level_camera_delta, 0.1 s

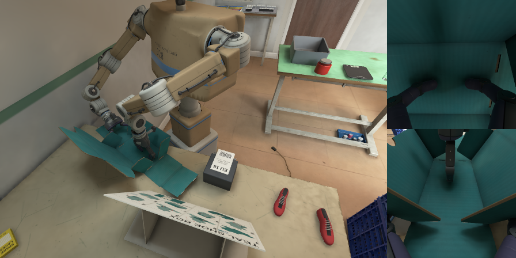R -369 713 650, 63 58 -52, -64 0 -77, 126, tips 0 -102 126, 0 102 129. L -261 734 568, -2 100 1, 78 2 -63, 45, tips 0 30 129, 0 -31 130. Base. Camera 735, -2 70 71, 100 3 0

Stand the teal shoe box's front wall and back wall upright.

R503485498499500500500t500500501i500500500 L499507501501500501501t500499503i500498502 B500500500
